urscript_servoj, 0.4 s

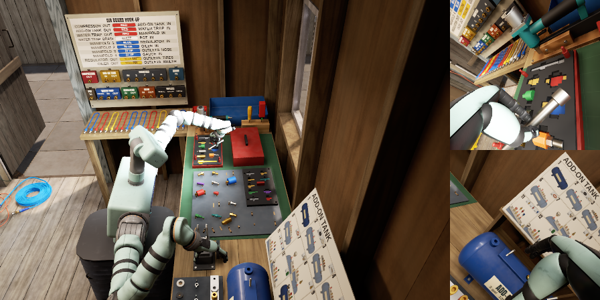R joints 3 95 58 117 138 -121 74, 387 -398 360, 0 0 -100, 100 0 0, 81, tips 13 -10 103, 18 89 104, 3 90 105. L joints 88 94 -96 79 -137 118 -81, 428 619 102, 1 0 -100, 71 -70 0, 2, tips 13 -28 104, 13 -48 106, 5 -38 53. Torso joints 163. Base. Camera 420 -1111 1359, 3 80 -60, 100 -6 -2
servoj([0.0526, 1.6558, 1.0052, 2.0494, 2.4131, -2.1051, 1.2854]) # right
rq_move(0) # right
set_thumb([0.013, -0.010, 0.103]) # right
set_index([0.018, 0.089, 0.104]) # right
set_middle([0.003, 0.090, 0.105]) # right
servoj([1.5395, 1.6435, -1.6739, 1.3719, -2.3837, 2.0554, -1.4189]) # left
rq_move(249) # left
set_thumb([0.013, -0.028, 0.104]) # left
set_index([0.013, -0.048, 0.106]) # left
set_middle([0.005, -0.038, 0.053]) # left
set_torso([0.163])
set_base([0.000, 0.000, 0.0000])

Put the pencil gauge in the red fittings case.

servoj([0.0529, 1.6568, 1.0034, 2.0490, 2.4117, -2.1036, 1.2846]) # right
servoj([1.3799, 1.7914, -1.6459, 1.2655, -2.2518, 1.4942, -1.7407]) # left
rq_move(254) # left
set_thumb([0.015, -0.048, 0.097]) # left
set_index([0.017, -0.028, 0.097]) # left
set_middle([0.005, -0.037, 0.053]) # left
set_base([0.000, 0.000, -0.0001])
